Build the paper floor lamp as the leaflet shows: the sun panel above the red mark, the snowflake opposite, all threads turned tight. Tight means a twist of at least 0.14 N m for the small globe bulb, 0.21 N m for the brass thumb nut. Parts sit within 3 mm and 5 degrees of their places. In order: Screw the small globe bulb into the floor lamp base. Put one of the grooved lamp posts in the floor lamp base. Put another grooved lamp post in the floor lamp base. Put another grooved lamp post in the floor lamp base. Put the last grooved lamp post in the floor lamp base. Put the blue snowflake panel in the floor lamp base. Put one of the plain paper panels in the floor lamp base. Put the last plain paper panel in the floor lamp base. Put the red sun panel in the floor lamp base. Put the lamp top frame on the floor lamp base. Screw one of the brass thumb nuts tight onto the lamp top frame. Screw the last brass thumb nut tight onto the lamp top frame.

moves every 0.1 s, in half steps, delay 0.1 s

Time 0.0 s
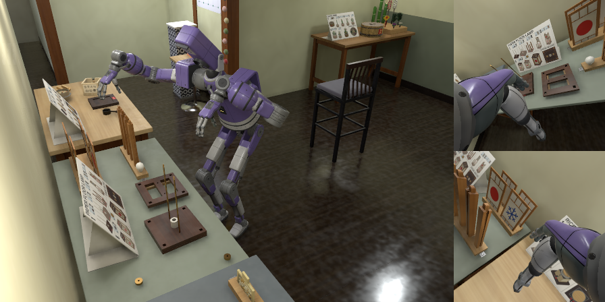C530 R330698756500600500437500423096t515488623i521606624m504606625r487607622e381692823 L473697642500600500563500577096t515512623i521394624m504394625r488393622e555684649

hold
R500496500 L500496500
R500486500e500488500 L500486500e495496498
R500474500e500476500 L500474500e493488499
R500462500e501464502 L500462500e493478499
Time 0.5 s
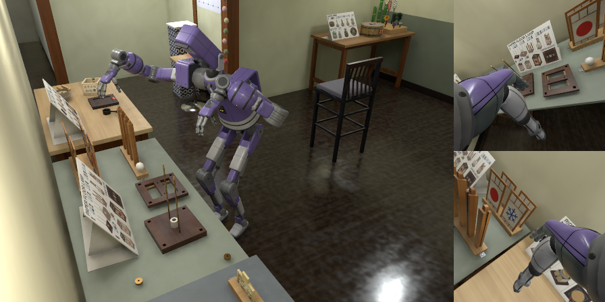C530 R330694756500600500437500423096t515488623i521606624m504606625r487607622e381689823 L473694642500600500563500577096t515512623i521394624m504394625r488393622e554682649

R501452502498500501500e502454504 L500452500498500501500e488472499
R501442502e502442504 L501444502e486466498
R500444500e502442504 L501444502e491460500
R500450500e502446504 L500450500e496458502
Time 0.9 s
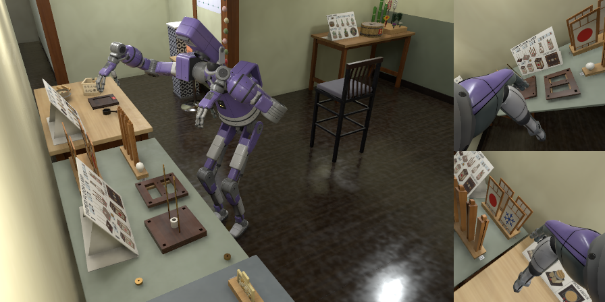C530 R330683756499600499437499423096t515488623i521606624m504606625r487607622e381678824 L473682643499600499563501577096t515512623i521394624m504394625r488393622e551675649

R500456500e503452505 L500456500e497462504
R500456500e503450505 L500456500e498462505
R500454500e505448506 L500454500e501458506
R500454500498500501500e506446508 L500456500498500501500e504456507
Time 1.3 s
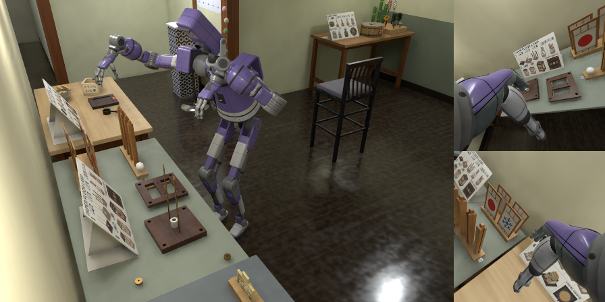C530 R330673756500600499437499423096t515488623i521606624m504606625r487607622e382667825 L473673643499600499563501577096t515512623i521394624m504394625r488393622e551666650

R500454500e507444510 L501456502e502460508
R503460501e507446510 L501458502e502460508
R500458500e508442512 L500458500e503458510
R500460500e508438512 L500460500e503460510
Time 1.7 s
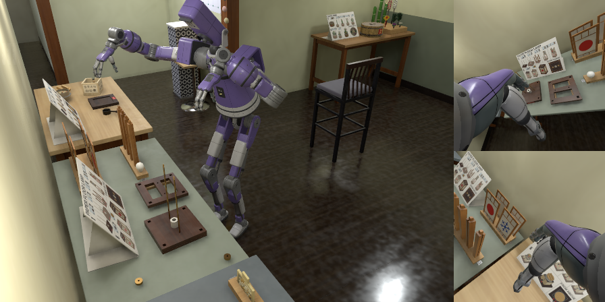C530 R330664756499600499437498423096t515488623i521606624m504606625r487607622e383654827 L474663643499600498563502577096t515512623i521394624m504394625r488393622e551657651

R500458500e508438512 L500460500e502462513
R501462502e507450505 L500462500e503462514
R498464501e502468495 L500464500e504460518
R496478497502500499500e500484487 L499476498502500499500e505466520
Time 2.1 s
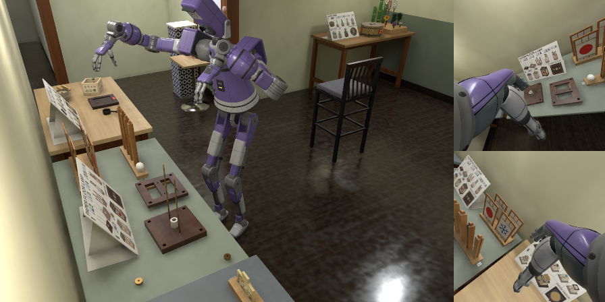C530 R330656757499600498437498423096t515488623i521606624m504606625r487607622e384645829 L474655643499600498563502577096t515512623i521394624m504394625r488393622e552651653

R497490495e499494485 Le504480516
R498502496504500498500 L496504497502500499500
R499508498
L500498500500500500500
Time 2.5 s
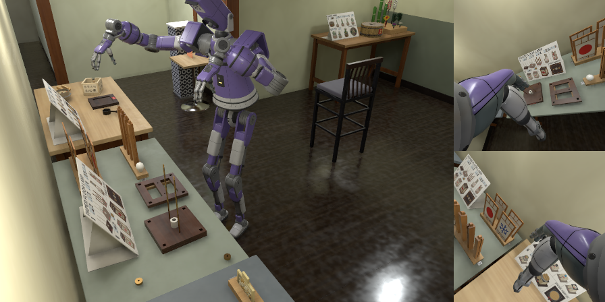C530 R330655756501600501437501423096t515488623i521606624m504606625r487607622e384643825 L473655642500600500563500577096t515512623i521394624m504394625r488393622e552647656

hold
hold
hold
Rr500499500
Ri501500500m501500500r500480501
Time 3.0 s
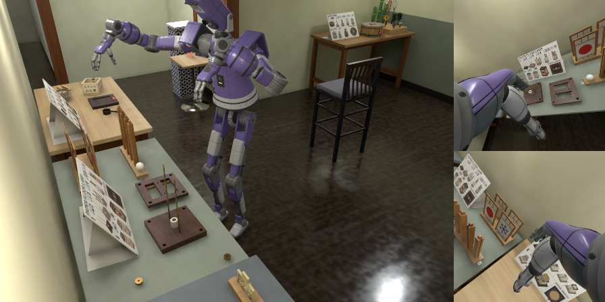C530 R330655756500600500437500423096t515488623i521606624m504606625r487607622e384643825 L473654642500600500563500577096t515512623i521394624m504394625r488393622e552647656

Ri502500500m502500500r501448487
Rr502436457
Ri502500500r502456447
Rr502484459 L500498500
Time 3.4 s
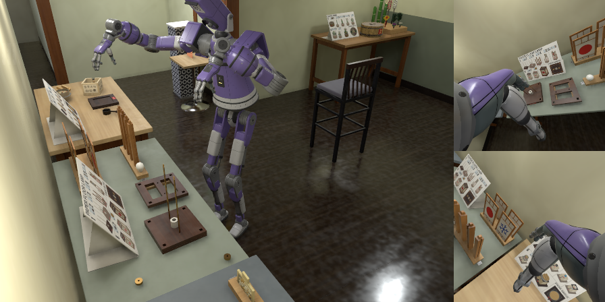C530 R330655756500600500437500423096t515488623i523605624m506606625r489545596e384643825 L473654642500600500563500577096t515512623i521394624m504394625r488393622e552647656

Rr501498485
Rr500500494
L504498498
Rr500501497 L523496488500502504500
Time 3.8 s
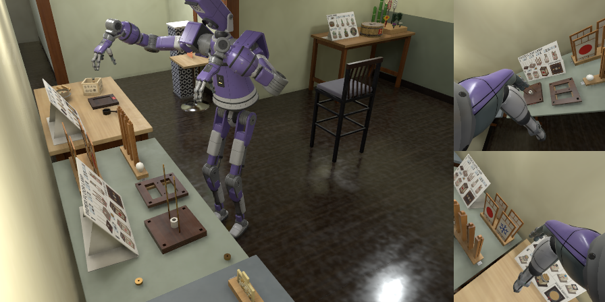C530 R330655756500600500437500423096t515488623i524605624m506606625r490540567e384643825 L473654642500600500563500577096t515512623i521394624m504394625r488393622e552646656

L549496478501506511500
R503498501 L576496473502510517500
L591494472504512521500
L587490481503512519500
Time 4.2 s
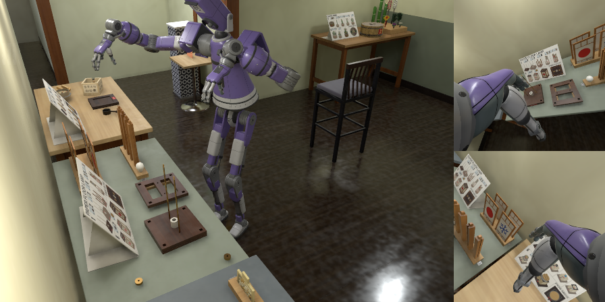C530 R330655756500600500437500423096t515488623i524605624m506606625r490540566e384643825 L485653638491600502567505574096t515512623i521394624m504394625r488393622e567644663

L574490492502510517500e607364612
L572490497502510517500e577376614
L589490505504510521500e564412620
L599492515504510522500
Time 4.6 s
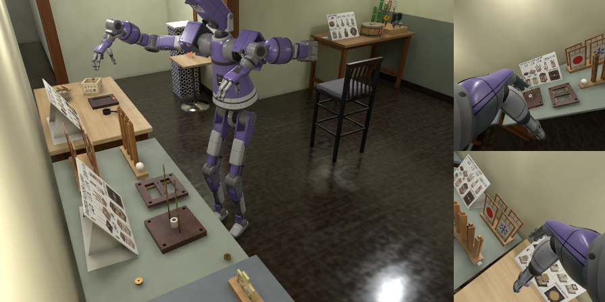C530 R330655756501600500437500423096t515488623i524605624m506606625r490540566e384643826 L504651637477597505573513567096t515512623i521394624m504394625r487393622e594616692

L602490525504510525500
L591494535504512522500
L572496538504512516500
L553498534504510512500
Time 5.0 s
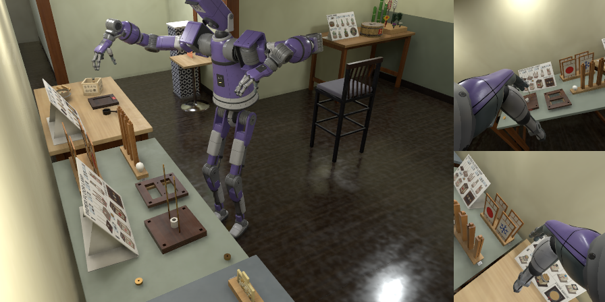C530 R330654756500600500437500423096t515488623i524605624m506606625r490540566e384643826 L523649643462592509574525562096t515512623i521394624m504394625r487393622e603618712

L528500520
L508500507503502501500
hold
hold
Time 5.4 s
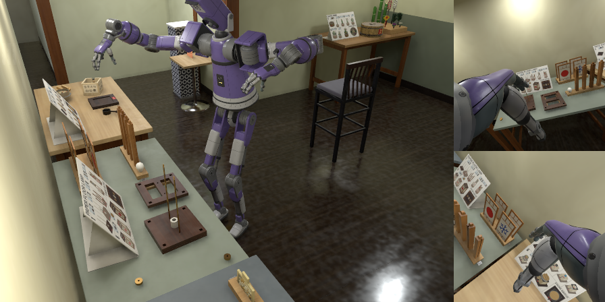C530 R330654756500600500437500423096t515488623i524605624m506606625r490540566e384643826 L527649646459591511575526561096t515512623i521394624m504394625r487393622e604620715

hold
B502502500
B505505501
B509509502
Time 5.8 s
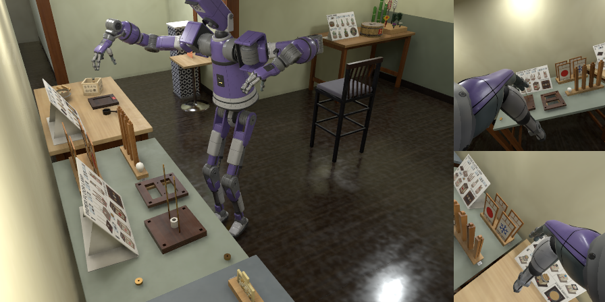C530 R330654756500600500437500423096t515488623i524605624m506606625r490540566e384643825 L527649645460591511575526561096t515512623i521394624m504394625r487393622e604620715

B512513503
B515517504
B518520505
B521523505
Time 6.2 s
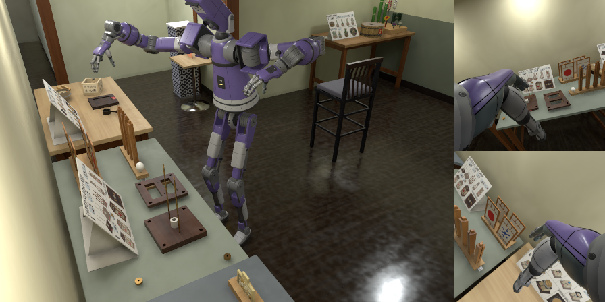C530 R331654746500600500437500422096t515488623i524605624m506606625r490540566e385643817 L529649638460591511575526561096t515512623i521394624m504394625r487393622e606620709

B524525506
B527528506
B529531507
B531534507
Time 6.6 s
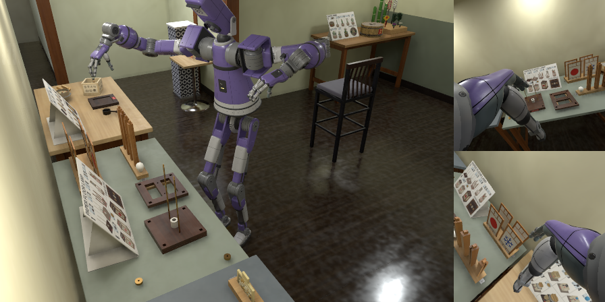C530 R334654728500600500439500421096t515488623i524605624m506606625r490540566e386643801 L533649623460591510573526563096t515512623i521394624m504394625r487393622e608620696

B532535508
B533536508
B534537509
B536539509
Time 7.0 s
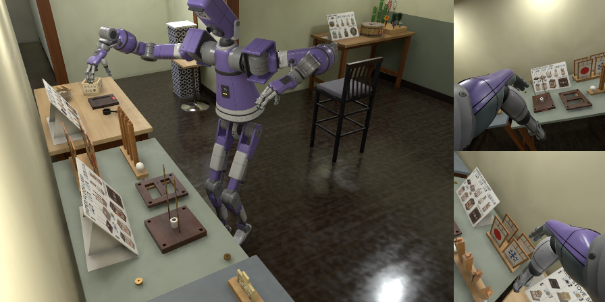C530 R338654703500600500441500419096t515488623i524605624m506606625r490540566e388643778 L540649603459591509572526564096t515512623i521394624m504394625r487393622e613620679

B536539509
B536539508
B536539509
B536539509
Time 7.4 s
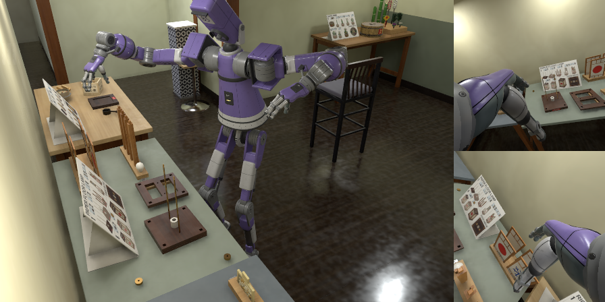C530 R343654676500600500443500418096t515488623i524605624m506606625r490540566e391643752 L547649581459591508570526566096t515512623i521394624m504394625r487393622e619620659

B535538509
B534537508
B532535508
B532534507
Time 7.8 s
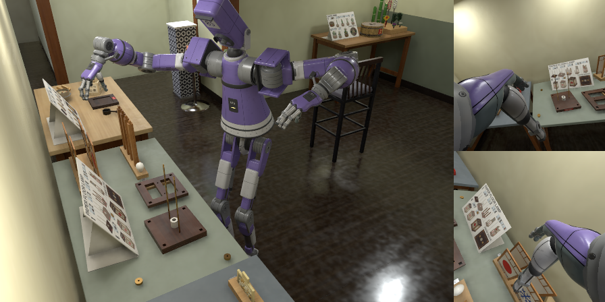C530 R348654650500600500445500416096t515488623i524605624m506606625r490540566e395643728 L555649560459591507568526568096t515512623i521394624m504394625r487393622e625620640

B530531507
B527529507
L498500501 B524526506
B521523505
